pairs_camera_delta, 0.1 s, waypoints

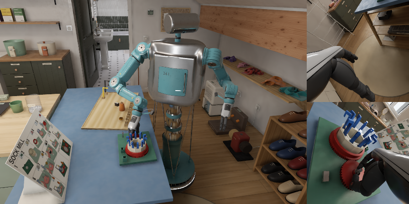R -120 220 1252, -1 89 45, -48 39 -79, 7, tips 18 32 106, 18 62 108, 6 45 63. L 445 137 1297, 0 82 58, 30 -55 78, 96, tips 15 12 123, 21 -106 124, 4 -106 125. Base. Camera 794, 1 -89 -45

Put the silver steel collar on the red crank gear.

R: position x=+0 y=-4 z=-2 rotation rx=+0.3 ry=+0.2 rz=-0.3 grip=+5 thumb thumb_x=-1 thumb_y=-5 thumb_z=+0 index index_x=+0 index_y=+4 index_z=-1 middle middle_x=+0 middle_y=+0 middle_z=+1 | L: position x=+0 y=+0 z=+0 | base forward=+0 left=+0 turn_left=+0.0
